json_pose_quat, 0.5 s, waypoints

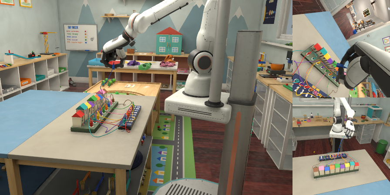R 495 166 1109, 18 -34 -92, 93 37 5, 0, tips 24 52 153, 26 81 156, 9 64 89, -14 60 80, -31 60 72. Base. Camera -274 1303 1338, 43 -86 -28, -89 -45 2
{"arm": {"position": [0.495, 0.166, 1.109], "rotation": [0.175, 0.553, 0.809, -0.091], "gripper": 0.000, "thumb": [0.024, 0.052, 0.153], "index": [0.026, 0.081, 0.156], "middle": [0.009, 0.064, 0.089], "ring": [-0.014, 0.060, 0.080], "little": [-0.031, 0.060, 0.072]}, "base": [0.000, 0.000, 0.000]}

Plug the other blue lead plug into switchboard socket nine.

{"arm": {"position": [0.537, 0.046, 1.116], "rotation": [0.245, 0.556, 0.783, -0.134], "thumb": [0.025, 0.061, 0.150], "index": [0.028, 0.071, 0.151], "ring": [-0.014, 0.061, 0.080]}}
